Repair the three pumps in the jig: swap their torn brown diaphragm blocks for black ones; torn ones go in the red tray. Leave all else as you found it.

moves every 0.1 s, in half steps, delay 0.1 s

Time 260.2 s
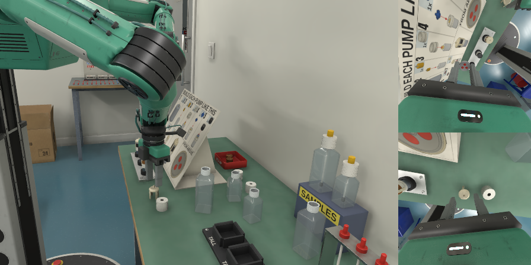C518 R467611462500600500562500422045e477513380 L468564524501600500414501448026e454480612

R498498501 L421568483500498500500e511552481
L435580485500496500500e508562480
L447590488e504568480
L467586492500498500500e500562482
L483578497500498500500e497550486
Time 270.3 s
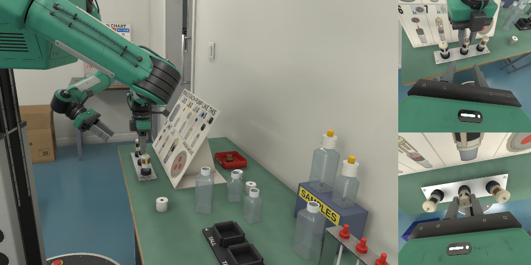C518 R448609519499600499533499406030e473528434 L418596522581558491489500401042e403541612

hold
hold
L501500497
R500488500 L510502488
R499476498 L524504477
R499464498 L542506462
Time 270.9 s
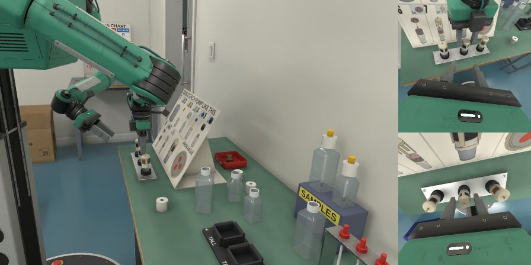C518 R448608519500600499532499405044e473528434 L420597521581558491489500401042e403542611

R500456496 L558512450e540524463
R505446478 L566516444e547526455
R511442459 L568518443e543526455
R518452436 L566524444e539524457
R522466422 L563528447e537520457
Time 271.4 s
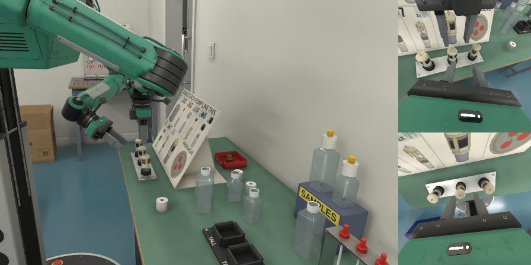C518 R450595515500600499532499405044e478521429 L436601509581558491489500401042e413549601

R521494428502500499500 L551532462499500498500e528514466
R516520446 L532532475e518508478
R506534471 L517524489
R500536491 L505516497
R497526499
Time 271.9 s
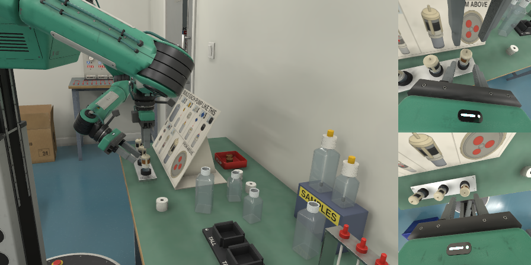C518 R455595499500600500532500405044e480519413 L448609499582557491489500401042e419553592

R497512499
R499504498
hold
hold
hold
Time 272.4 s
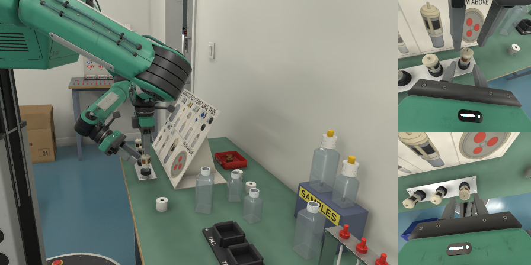C518 R455599499500600500532500405044e479521413 L448610500582557491489500401042e419553592

hold
R498514496
R496528497
R497534499
R497532499
R496522497e490518498
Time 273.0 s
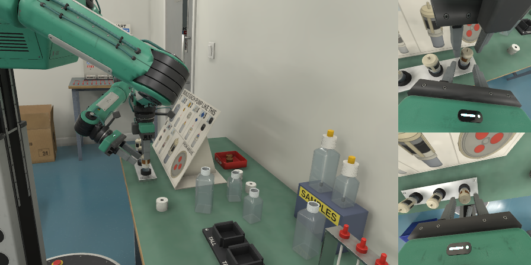C518 R455606499500600500532500405044e478523413 L448610500582557491489500401042e419553592

hold
R499502498
hold
R497498499500500500460
R497498499500500500460
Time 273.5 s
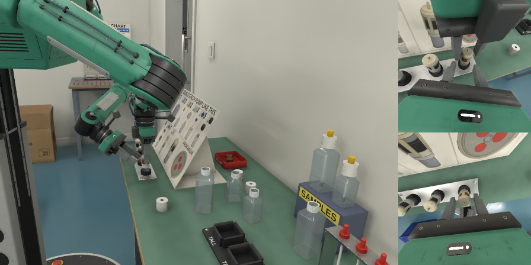C518 R455608499500600500532500405044e476525413 L448610500582557491489500401042e419553592

R497498499500500500462
hold
R499498498500498500500
R499498498500492500500
R499498498500482500500
R497498499500474500500
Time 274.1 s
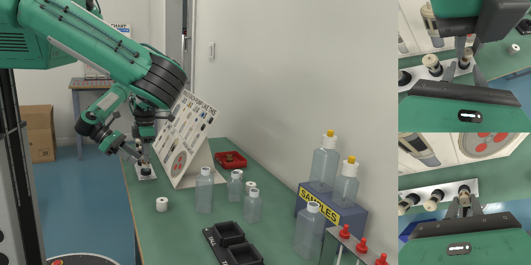C518 R455608499500600500534500406030e477525413 L448610500582557491489500401042e419553592

R497498499500470500500 L505504497
R499498498500470500500 L518514496
R499498498500474500500 L528520493
R497498499500480500500 L530522494
R497498499502488499500 L524518495
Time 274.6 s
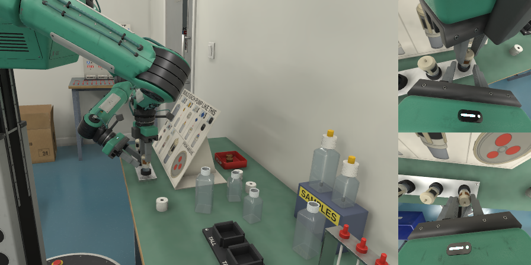C518 R455608499500600499558500418030e479521415 L452613499582557491489500401042e420553591

R499498498 L512508497
R499498498500498500500 L504502498e512496497
hold
hold
hold
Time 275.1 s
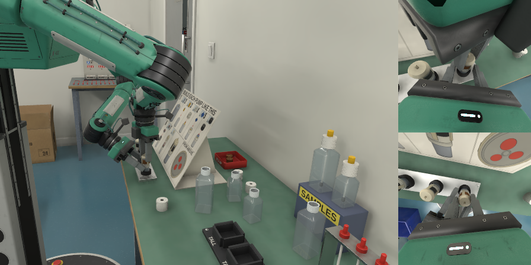C518 R455608499500600500562500422030e479521416 L456615499582557491489500401042e422553590

L496498497501500502460
L497498499501500502460
L499498498500500500468
hold
hold
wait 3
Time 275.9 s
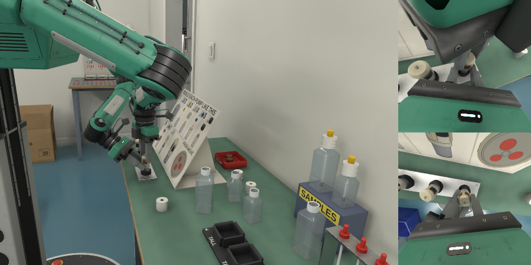C518 R455608499500600500562500422030e479521416 L456615499581558491489500401028e422553590

R497496499
R497494499 L499496498
R497488499
R497484499 L499498498
R497480499
R497474499
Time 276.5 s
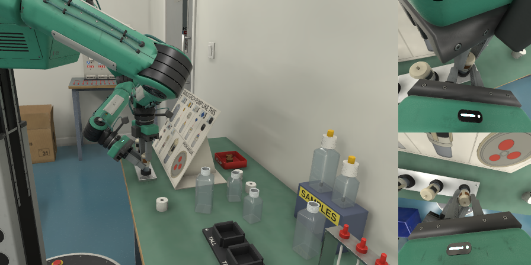C518 R455606499500600500562499422030e479520416 L456614498582557491489500401028e422553590

R498472501
R499476498
R498490496
hold
hold
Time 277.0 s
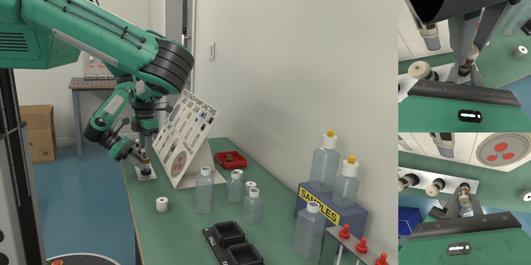C518 R455602499500600500562500422030e481517415 L456615499581558491489500401028e422553590

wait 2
R499474498 L499500498
R499450494 L499502498501500497519
R506450466
R514464438 L497500499500500500500
R521486414
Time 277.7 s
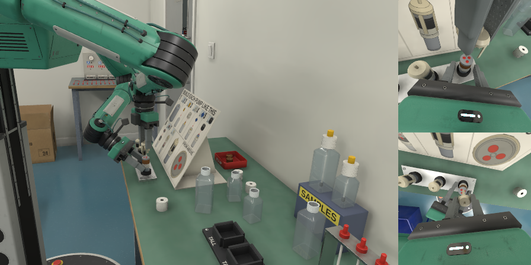C518 R455594496500600500562500422030e483513412 L456615499582557491489500401047e422553590

R522504403
R520516399
R519520402 L497496499
R522522403 L494490501
R522524403 L489482501501502502500
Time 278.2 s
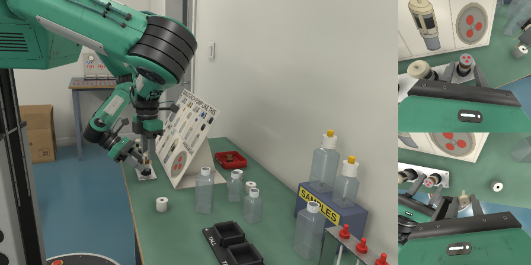C518 R462595471500600500562500422030e481507386 L456615498582557491489500401047e422553590

R522526403 L488476499505508506500
R521530405 L490474498509514514500
R522532407 L489472501511518519500
R521538410 L489470505513520523500e534464524
R516548423 L488468508513522523500e537460522
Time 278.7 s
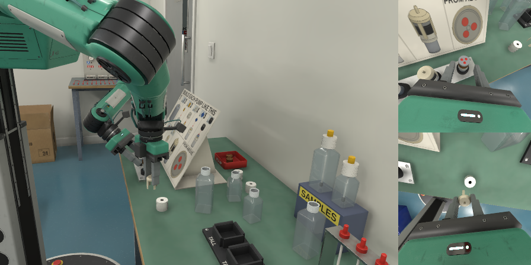C518 R469603445500600500562500422030e472503364 L453609499575565487479504402047e425549594

R511556441 L491468509515522522500
R505552469 L494470514515522522500
R500544491500500500500 L496472520513522523497
R498530501 L500476527513522523500
R499514503 L501482530513522523500
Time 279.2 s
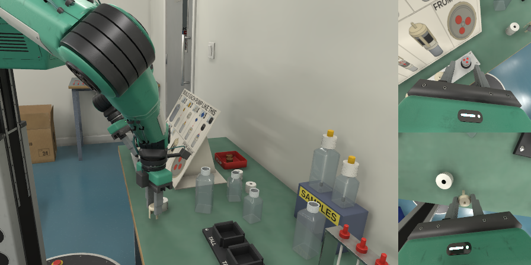C518 R472617431500600500562500422030e466507357 L451601502555582484458511410044e434537601

R498504501 L506486530515520522500
L510486526515520522500
L513484509514522524500e548450499
L514482493514522524500e559456480
L509484478515522522500
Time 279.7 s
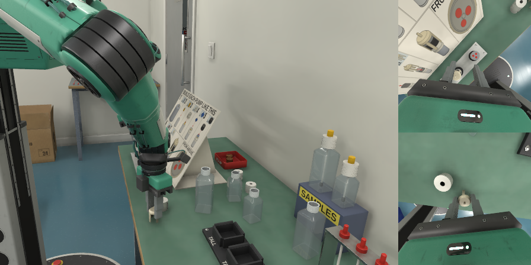C518 R472619432500600500562500422030e466508358 L454597509532594486438510423044e443523606

L505488469515522522500
L502494468514522524500
L502496468514520524500
L500504473512518521500
L498514483511516517500
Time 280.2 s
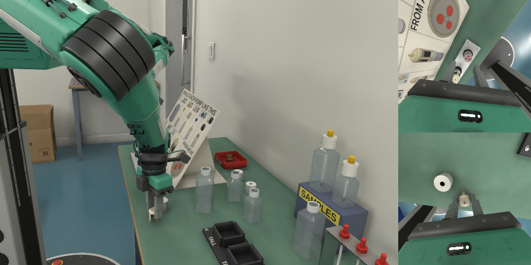C518 R472619432500600500562500422030e466508358 L456594501509600495421504438044e458517594

L497528493507510510500
L497534499
L498526501
L498512501
L498504501
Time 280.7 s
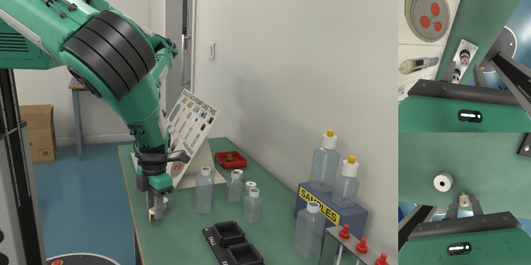C518 R472619432500600500562500422030e466508358 L456601499500600500417500445044e461520588

hold
hold
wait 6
L498512501
L496526502
L496534502e497510495
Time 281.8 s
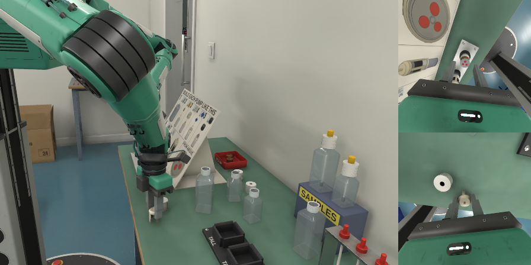C518 R472619432500600500562500422030e466508358 L456603499501600500417501445044e461520588

L496532502
L498520501
L498508501
hold
hold
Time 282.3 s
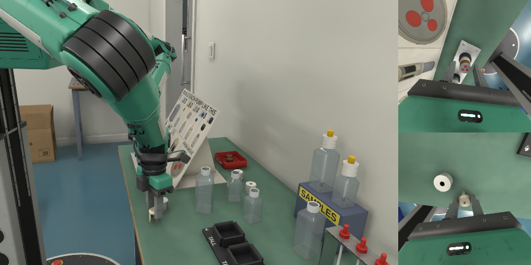C518 R472619432500600500562500422030e466508358 L456609499500600500417501445044e460523586

L498498501500500500480
hold
hold
hold
hold
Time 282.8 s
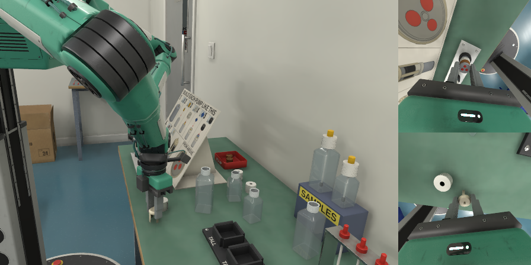C518 R472619432500600500562500422030e466508358 L456609499500600500417500445027e460523587

hold
R498500501500500500514 L497482499
L497462499
L500440500500502500500
L500422500
L498406501500502500500e520450510
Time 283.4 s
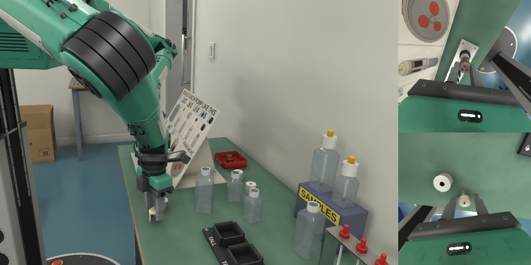C518 R472620432500600500562500422044e466508358 L456599499500600500416500445027e461520588

R498494501 L501396502500504500500
R497472499 L511394504
R498448496500504500500 L523396507501502502500
R503444483500514500500 L539400512501504502500
R510454466500526500500 L553408519500504500500
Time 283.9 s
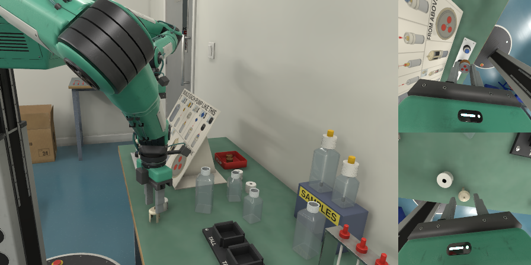C518 R472612431500600500560500420044e466505356 L460571500500600500415500448027e466505592

R513468449500534500500 L568422520e501438524
R518478440500536500494 L581438525500502500500e497446521
R518484436500536500500 L592452529500504500500e495454518
R520488435500536500500 L597466531
R520492435500536500500 L599474530501502497500
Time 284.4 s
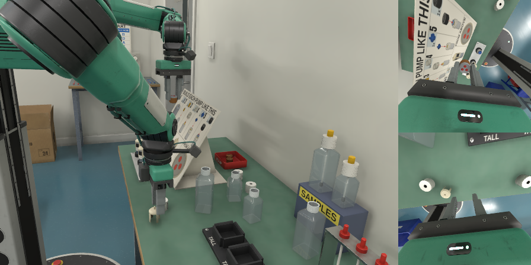C518 R477605415500600500531500405038e457498343 L481553507499600500413499450027e465489598

R521492434499536498500 L600480532501504497500
R520494435497536499500 L601480533
R520496435498536501500 L601480533502502499500
R520496435500536500500 L602484532502504499500e515486481
R520496432500536500500 L602490531e516490479
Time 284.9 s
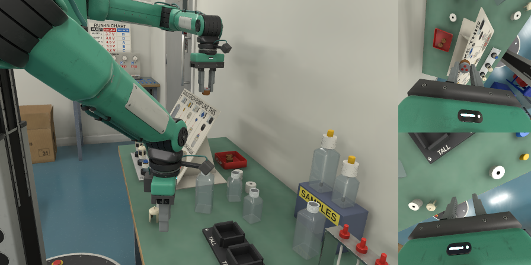C518 R483604397500600500497500400038e446494333 L510547516499600500412499453027e466485598

R519496433500536500500 L599504530499502498500e518502473
R518496436499536498500 L595524532499504498500e520512468
R520496437499536498500 L583550529501504497500e522522463
R521494434500536500500 L567574523
R520494435500536500500 L545594516501502497500
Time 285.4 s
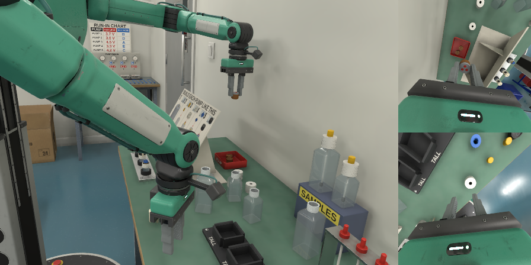C518 R490603379500600500463500407038e438491327 L536554523499600500410499456027e471485591

R518496436497536499500 L524604508501504497500
R520496435497536499500 L507608505501504497500
R520496435500536500500 L499610503e501554470
R518496436500536500500 L496610500500504500500e501552466
R520498435500536500500 L496608500e499552465
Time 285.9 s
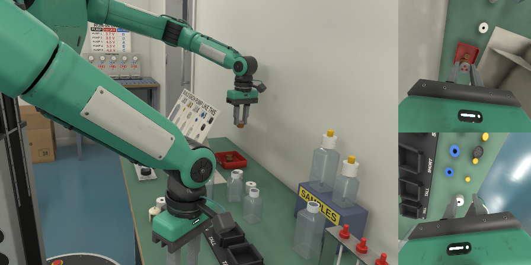C518 R496603360500600500433500426038e432490324 L542583525500600500409500458027e472499583

R520500437499536498500 L496600500499504498500
R520502437497536499500 L496584502
R518506436498536501500e514504506 L495566503
R518512440500534500500 L496544502
R517520452499532498500 L498524501
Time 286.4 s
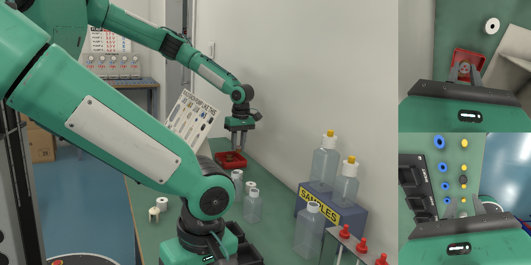C518 R502604341499600500412500453038e431490323 L541607525500600500408500460027e471512575

R510530466499528498500 L498510501
R505536482499516498500 L497502504
R498534496 L496500502
R496524502
R498510501
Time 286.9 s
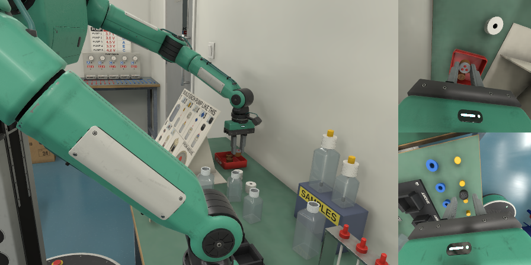C518 R504614335500600500405500469038e435495326 L541609525500600500408500460027e471515574

R498502501
hold
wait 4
R497496504
R498496505
R498496505
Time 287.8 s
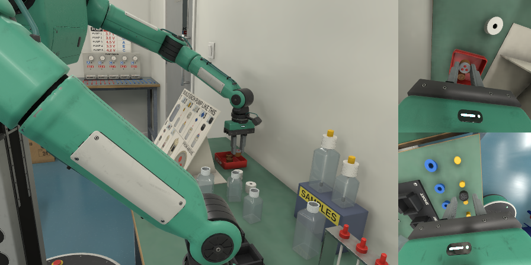C518 R504615335500600500405500468038e435496326 L541609525500600500408500460027e471515574

hold
hold
hold
R500508504 L497514504
R502520508 L497532504
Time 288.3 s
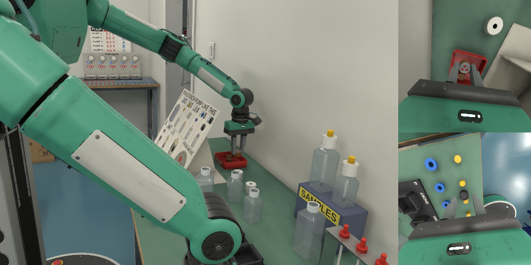C518 R504615335500600500405500468038e435496326 L541610525500600500408500460027e471515574

R501528506 L497542504
R502526504 L497540504
R499516503 L497528504
R496504502 L496516502
R499498503
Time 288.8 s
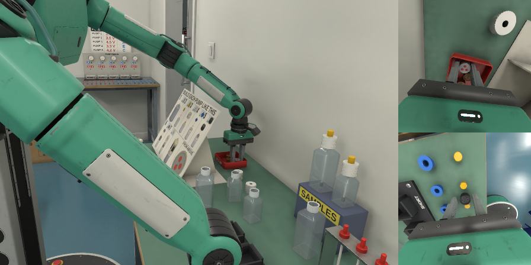C518 R505621336500600500405500468038e438500329 L541620525500600500408500460027e470521569

R499498503
hold
R499498503500500500486
hold
hold
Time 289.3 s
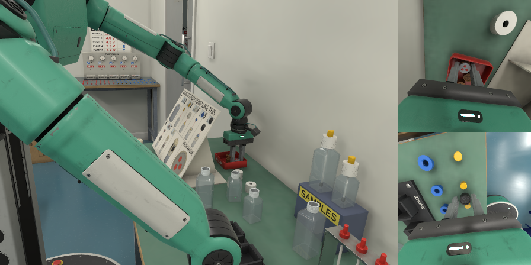C518 R505622336500600500405500468026e438500329 L541620525500600500408500460027e470521569

R496496502
hold
hold
hold
R499474503498500501500 L496502502500500500510
R498448505498498501500 L496502502500500500508e504496489
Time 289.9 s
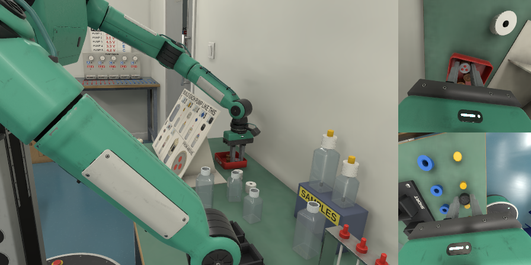C518 R505622336500600500405500468026e438500329 L541620525500600500408500460027e470521569

R494426519500486500500
R487418537501474502500
R480430565501468502500 L498496501
R474446588500466500500 L499494503
R469462602500464500500e504480498 L498488501
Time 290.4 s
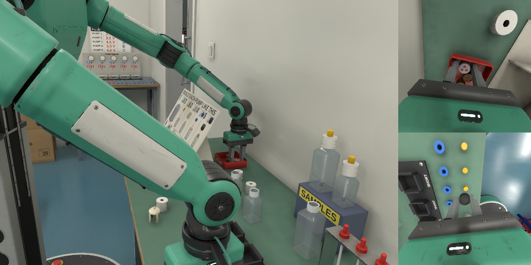C518 R502604345500600500412500453026e432491324 L541620525500600500408500460035e471520568

R467474607500464500500 L500482500
R467484607501466502500 L500484500
R467490605501466502500 L498490501500500500490
R467490605502464499500
R467490607502464499500
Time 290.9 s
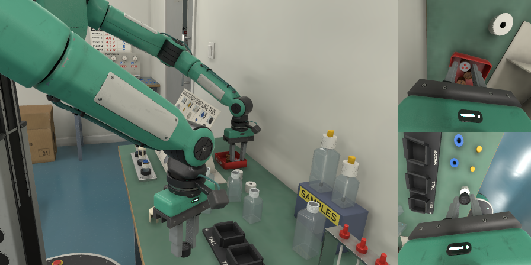C518 R494598373500600499433499426026e435489325 L542617525500600500408500460027e471519570

R467490610501466502500e550506529
R467490607501466502500
R467490607500464500500
R466492608500464500500
R467490607500466500500
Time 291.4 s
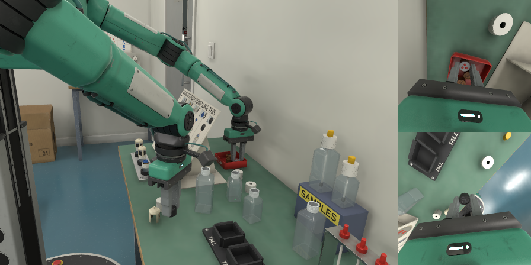C518 R485595402500600500462500408026e447491333 L542617525500600500408500460026e471519569

R467490607500466500500e564518558
R467490607501464502500e568512567
R467490607501464502500
R467490605502466499500
R467490607502466499500
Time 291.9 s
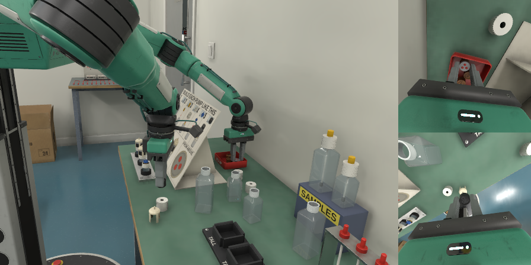C518 R476593432499600500495499400026e464496350 L542617525500600500408500460026e471518569

R467490607500466500500
R467490607500464500500
R467490607500464500500e549512605
R467490605501466502500e542508609
R465492606503466501500
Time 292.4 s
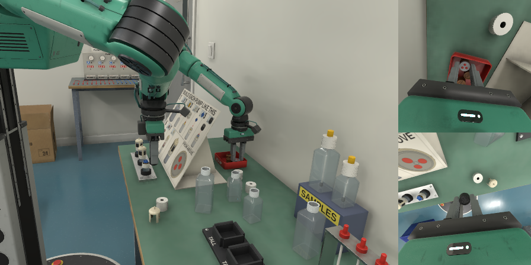C518 R467591461500600500528500404026e479502376 L542617525500600500408500460026e471518569

R467494605502464499500
R467498605500464500500
R469506602500466500500
R472522589502468499500
R477536567502472499500
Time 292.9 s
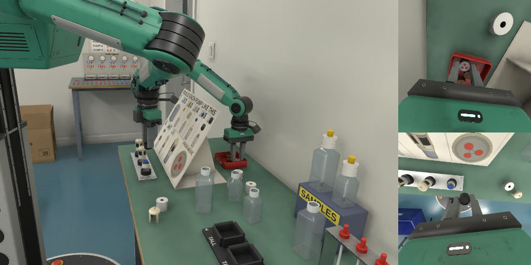C518 R458591490500600499559500419026e485505408 L542617525500600500408500460026e471518569

R487540533502484499500
R495536507
R499524498
R498512496
hold
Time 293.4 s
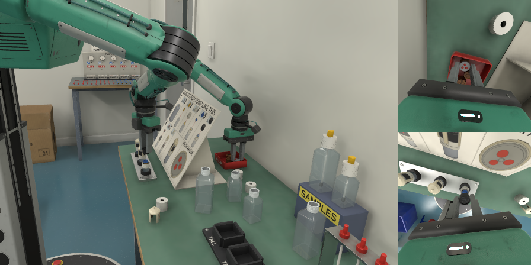C518 R455600500500600500569500427026e483511418 L542617525500600500408500460026e471518569

hold
hold
R499500498
hold
hold
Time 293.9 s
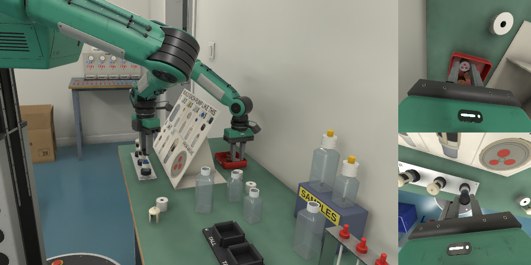C518 R455601500500600500569500427026e483511418 L542617525500600500408500460026e471518569

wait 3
R498498496 L496496497
hold
R498500496
hold
hold
R496514497498506501500
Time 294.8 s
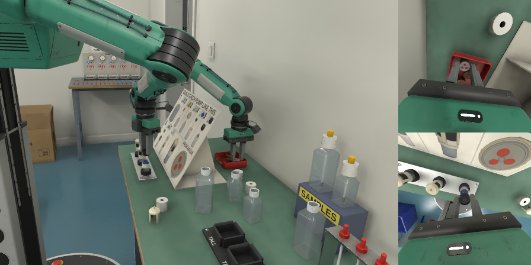C518 R455601499500600500569500427026e483511418 L541617525500600500408500460026e471518570

R494530496498510501500
R494528496
R496516497502502499500
R499512498
R499512498
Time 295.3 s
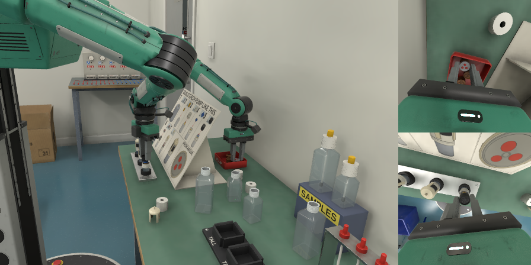C518 R455607499500600500565500424026e481515418 L541617525500600500408500460026e471518570

R497510499
R497508499
hold
R499502498
hold
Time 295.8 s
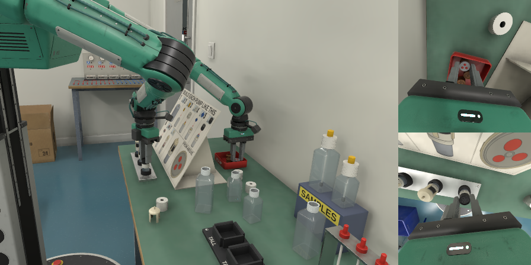C518 R455609499500600500565500424026e481516419 L541617525500600500408500460026e471518570

hold
hold
R499498498
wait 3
R497500499500500500516 L499490498
L499478498
L499450498500498500500
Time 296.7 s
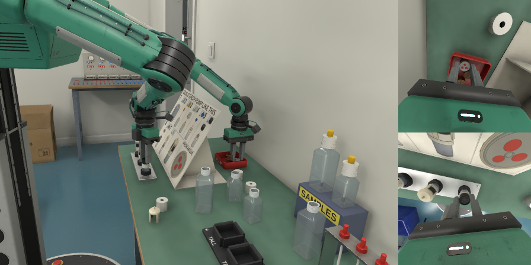C518 R455609499500600500565500424030e481516419 L541616525500600500408500460026e471518570

R496500497 L497424499
L497406499500498500500
R499496498 L498394496500496500500e511448528
R499478498 L501390497e510442526
R500458496 L499390498501498502500e507444523
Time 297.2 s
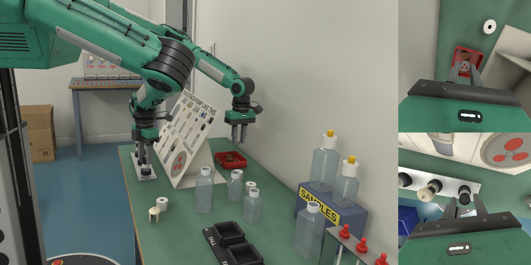C518 R455609499500600500565500424042e481517419 L541596525500600500409500458026e472507579

R504440480 L496392497501496502500e503450521
R509428460500502500500 L498390496500496500500e502450519
R513442431 L494392496e502452517
R520464408 L488392493500498500500e503450514
R523484396500502500500 L470398488500496500500
